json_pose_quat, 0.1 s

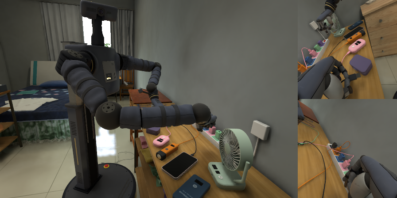R 650 -64 111, 10 36 -93, 24 90 37, 0, tips 21 44 80, 17 46 124, 6 43 75, -10 40 66, -21 34 61. L 376 98 52, -6 -18 -98, -81 58 -6, 0, tips 18 -38 105, 19 -52 107, 6 -45 63, -10 -42 56, -22 -42 51. Base. Camera 593 -755 442, -28 92 -28, 95 30 3
{"right": {"position": [0.650, -0.064, 0.111], "rotation": [0.025, 0.126, 0.974, 0.188], "gripper": 0.000, "thumb": [0.021, 0.044, 0.080], "index": [0.017, 0.046, 0.124], "middle": [0.006, 0.043, 0.075], "ring": [-0.010, 0.040, 0.066], "little": [-0.021, 0.034, 0.061]}, "left": {"position": [0.376, 0.098, 0.052], "rotation": [0.070, 0.453, -0.886, 0.068], "gripper": 0.000, "thumb": [0.018, -0.038, 0.105], "index": [0.019, -0.052, 0.107], "middle": [0.006, -0.045, 0.063], "ring": [-0.010, -0.042, 0.056], "little": [-0.022, -0.042, 0.051]}, "base": [0.000, 0.000, 0.000]}

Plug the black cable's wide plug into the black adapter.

{"right": {"index": [0.018, 0.048, 0.125], "little": [-0.020, 0.034, 0.061]}, "left": {"position": [0.371, 0.117, 0.065], "rotation": [0.088, 0.453, -0.884, 0.074], "thumb": [0.019, -0.047, 0.100], "index": [0.021, -0.044, 0.102], "middle": [0.006, -0.045, 0.062], "ring": [-0.010, -0.043, 0.056]}}
